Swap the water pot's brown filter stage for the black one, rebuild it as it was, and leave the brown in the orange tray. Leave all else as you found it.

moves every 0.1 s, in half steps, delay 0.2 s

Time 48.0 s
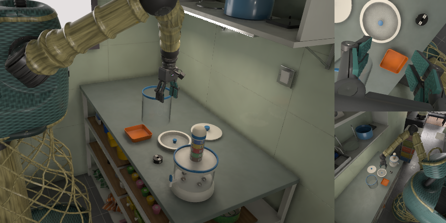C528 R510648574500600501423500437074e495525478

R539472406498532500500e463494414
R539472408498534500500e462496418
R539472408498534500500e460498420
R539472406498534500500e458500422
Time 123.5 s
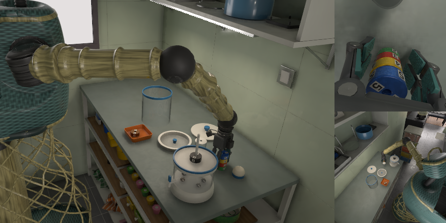C528 R576711537499600500573501568065e512574473

hold
R500498500500500500460
R500500500500500500460
R498500500500500500460
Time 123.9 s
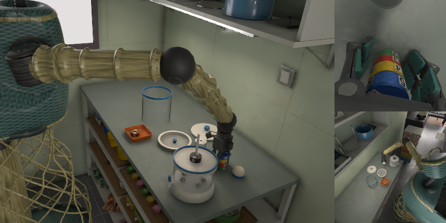C528 R576713537500600500573500568065e512576474

R498500500500500500460
R500500500500500500490
R500500500500500500490
R500500500500500500490
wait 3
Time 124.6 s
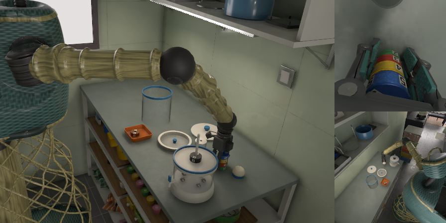C528 R576713537500600500573500568045e512576474

hold
R498478502
R498452502e491470484
R500420502e487456477
R498400500e483444473
R496390496e478438467
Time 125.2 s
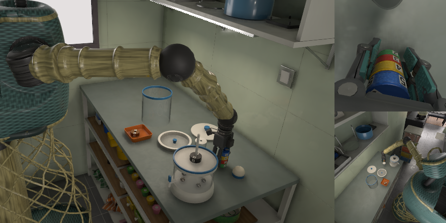C528 R576706537500600500573500568045e512573472

R489392489
R477396477
R464400466
R456404458e454442432
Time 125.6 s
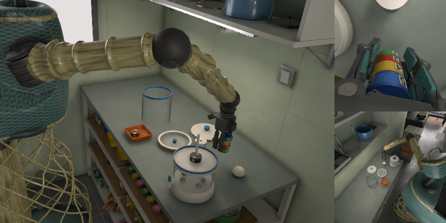C528 R574684535500600500573500569045e507560465

R452408455e450448429
R451410453e446452429
R449412453e444456429
R447414453e442462429
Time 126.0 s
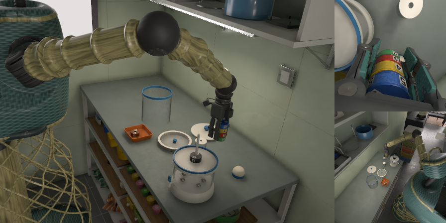C528 R564664526501600501573499569045e497546451

R447414453e440468431
R449422453e440476433
R449432453e440484435
R445452447e440494433
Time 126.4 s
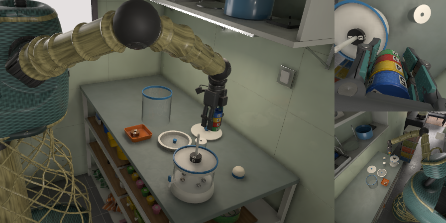C528 R553646516501600501573499569045e484538435

R441472443498502502500e440506429
R445492449e453516438
R458510462
R477524479
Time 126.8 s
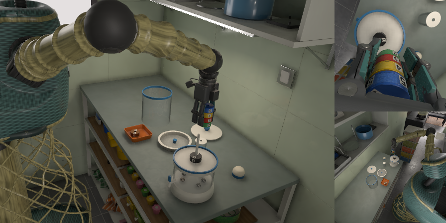C528 R542637504500600501573499568045e471537420

R490530493
R496518500
R498504500
hold
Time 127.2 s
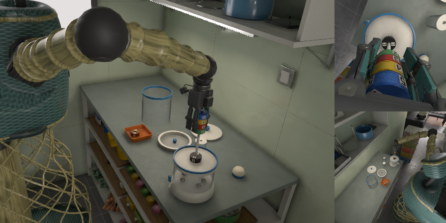C528 R537642500499600500573500568045e467540414

hold
R502502502
R502504502
R500506502
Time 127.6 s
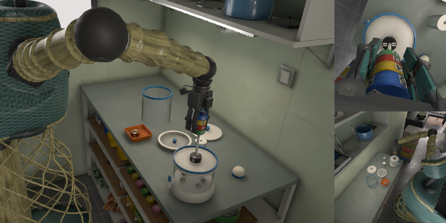C528 R537642500500600500573500568045e467540414

R498508502
R498510500
R500510500
R500506502
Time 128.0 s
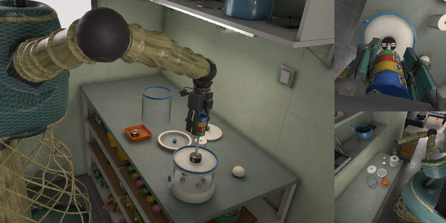C528 R538644500500600500573500568045e468540414

hold
R498498502
hold
hold
hold
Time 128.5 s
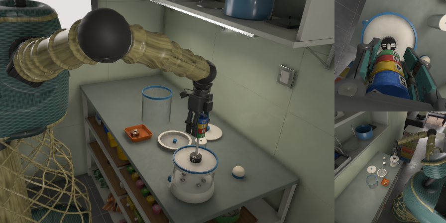C528 R538646500500600500573500568045e468541415

R498514500
R498532500e510514501
R500546502e514520501
R500552502
R498554500
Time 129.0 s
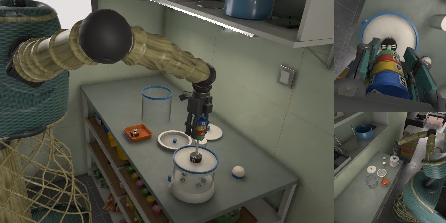C528 R538649500500600500573500568045e470542415

R496552500
R498548502
R498544502
R498534502e512516503
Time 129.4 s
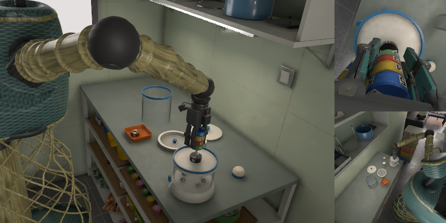C528 R538661500499600500573501568045e474545417

R498522502e508514502
R498510500
R498502500500500500521
hold
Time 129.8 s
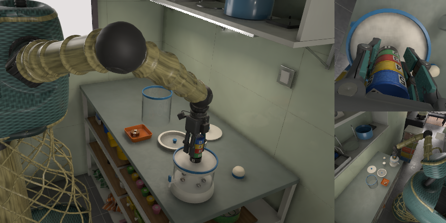C528 R538670500500600500573500568045e477548419

hold
R500498502
hold
hold
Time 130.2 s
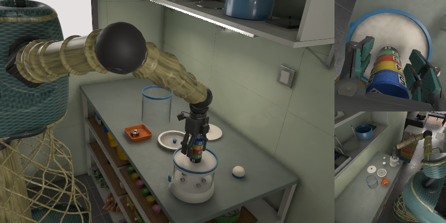C528 R538670500500600500573500568066e477548419

hold
R498478500
R500452500
R500426502
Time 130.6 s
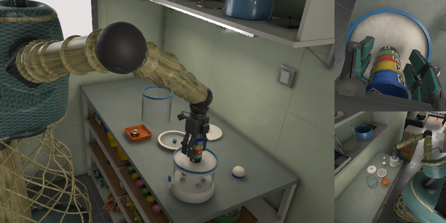C528 R538670500500600500573500568066e477548419

R498408502e467476480
R498404504e467478480
R500412506500500500506e475476489
R507434520e492474508
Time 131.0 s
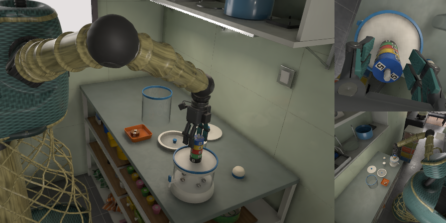C528 R538655500500600500573500568066e471544416

R512460539
R517482563
R522496577
R522512575
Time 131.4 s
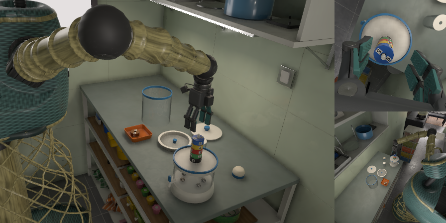C528 R539641504500600500573500568072e469538417

R518530567e547498562
R517552563e551510559
R517572563e556518567
R520580567e558524573
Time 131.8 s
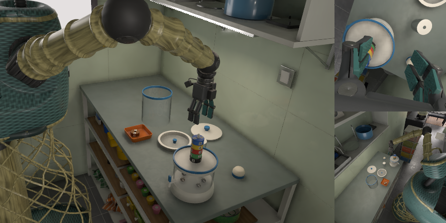C528 R543643519499600499573501568072e480534432

R520584567
R518584567
R517584565
R517578561e546542568
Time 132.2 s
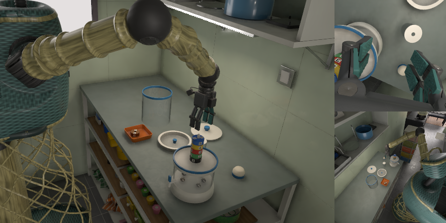C528 R548659533499600499573501568072e492539449

R515570555
R510554538
R505536522
R502518508
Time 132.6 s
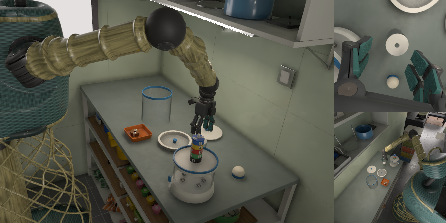C528 R552676547499600499573501568072e503547465

hold
hold
hold
hold
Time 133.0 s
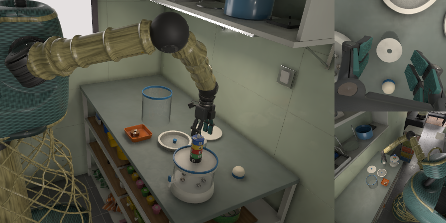C528 R552681549500600500573500568072e505549469

hold
R498514498
R498530498
R498546498e510526505
R500548500e512530507
